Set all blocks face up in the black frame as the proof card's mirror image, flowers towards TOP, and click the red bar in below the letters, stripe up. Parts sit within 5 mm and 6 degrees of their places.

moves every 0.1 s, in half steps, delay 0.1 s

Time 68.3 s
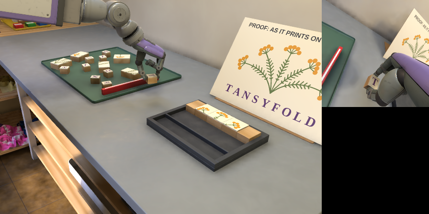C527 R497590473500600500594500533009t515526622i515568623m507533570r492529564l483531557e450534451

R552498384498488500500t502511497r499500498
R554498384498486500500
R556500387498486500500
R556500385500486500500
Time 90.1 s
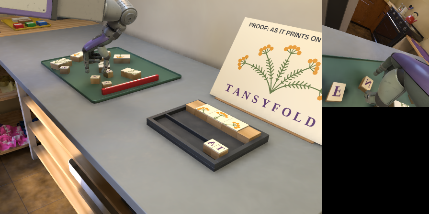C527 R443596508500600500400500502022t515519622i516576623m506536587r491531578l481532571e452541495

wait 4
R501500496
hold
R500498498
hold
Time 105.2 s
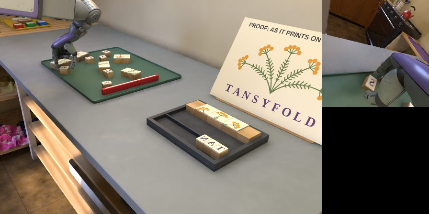C527 R409601531500600499400500505022t515519622i515576623m506536587r492532578l482533570e424545513

R500506498t500511500i500494500
Rt500504500i500494500
Rt500500499i500497500
Rt500503498i501491499m500499498r500499498l500500499
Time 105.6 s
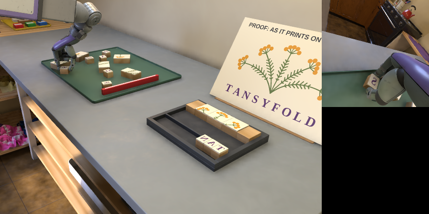C527 R409603531500600500400500505012t515525623i515569623m506536587r492532578l482533570e424546513

Rt501510497i502488498m500498496r500499496l501499496
Rt502513497i502488498m500498496
Rm500498496r500499496l502499496
R500494498t501514497i501488498m500498496r500499496l502500496
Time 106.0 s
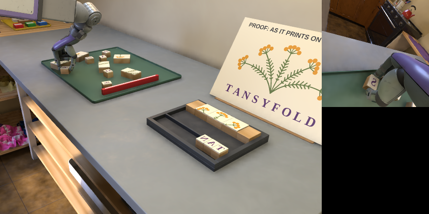C527 R409603531500600500400500505011t515525622i516566623m506535583r492531575l482532567e424546513

R500490498m501498496r500499496l502500496
R501482496m501499496r500499496l501499496
R501472496m500499496r500499496l500499496
R504464493502504500500t501513496m500499496r500499496l500499496
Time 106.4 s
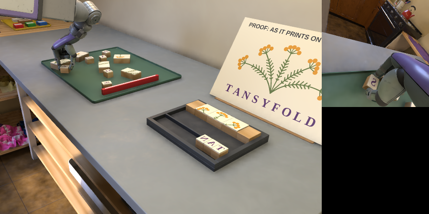C527 R409600531500600500400500505010t515524622i515566623m507533579r492529571l484531562e424543513

R511462488502508500500m500499496r500499496
R524464474500514500500m500499496r500499496l501500498
R537468459500522500500
R556474438500534500500i501490498m500500497r500500497l500501499
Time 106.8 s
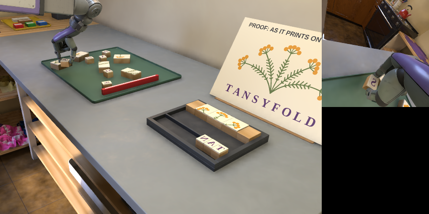C527 R412593527500600500401500513010t515524622i515565623m507532574r492528567l483530558e427537505

R570476425500542500500
R581484414500548500500
R584494409498552500500t502514497i502488498m500501497r499501498
R584500407498552500500
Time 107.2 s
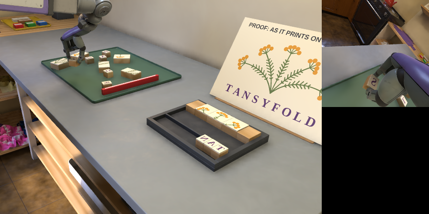C527 R427589512499600501410499543009t515525622i515567623m507532572r492528565l483531557e437534483

R586500407498552498500
R586500407498552498500
R586500407498554498500
R586500409498552500500
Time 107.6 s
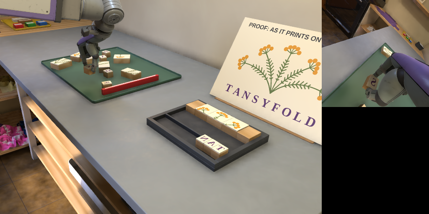C527 R445589493499600501432499573010t516525622i516566623m507533570r492529565l483531557e446534460

R586500407498552500500
R586500407498552498500
R586500409498552498500
R586500407498554498500
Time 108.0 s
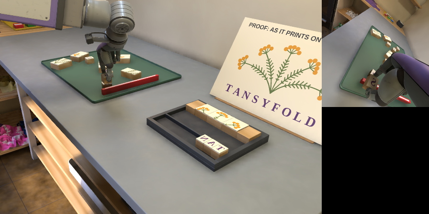C527 R463589474499600501464499593010t516525622i516566623m507533570r492529565l483531557e454534440

R586500409498554500500
R586500407498554500500
R586500409498552498500
R586500409498552498500
